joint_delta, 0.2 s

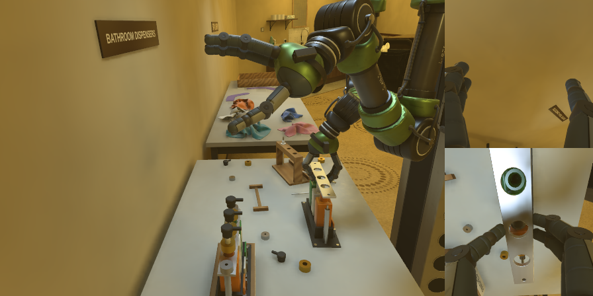R joints -68 -13 112 -37 -83 -113, 263 52 177, 0 0 -100, -100 0 0, 32, tips 0 -25 145, 12 24 147, -12 24 146. L joints 35 3 141 -11 -86 -46, 512 496 571, 96 28 -8, -25 64 -73, 126, tips 0 75 145, 12 -74 147, -12 -74 147. Torso joints 838. Base. Camera 467 962 653, 11 -92 -37, -99 -9 -7

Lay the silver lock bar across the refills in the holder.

R505499501506501502485t500518495i500484494m500484494 L500500500499499499500 B500500500
